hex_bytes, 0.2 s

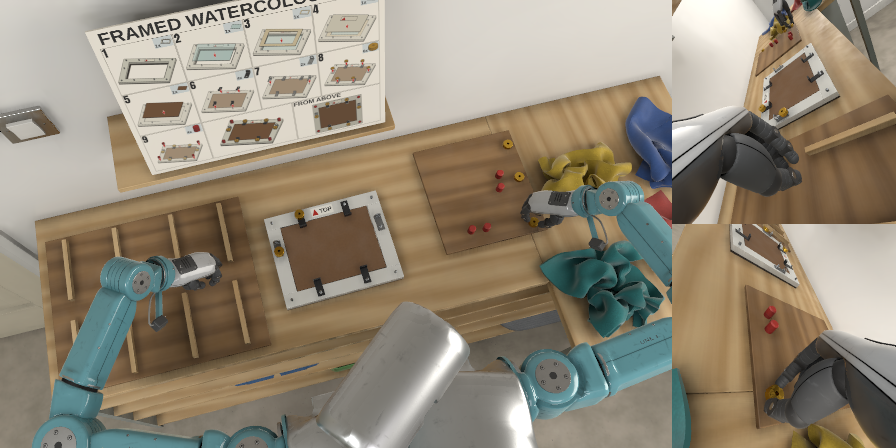R 440 1314 509, -1 100 0, -91 -1 42, 7, tips 15 30 124, 16 62 125, 6 43 73. L -269 1250 351, 0 100 0, -81 0 -58, 5, tips 15 -37 125, 24 -57 125, 6 -57 126. Base. Camera 2159, 0 93 36, 100 0 0

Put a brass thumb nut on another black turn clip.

800801805800800800FFF8068197FA8067EB7F98008027ED800800800800800800F19800800800800800800800800800800800800
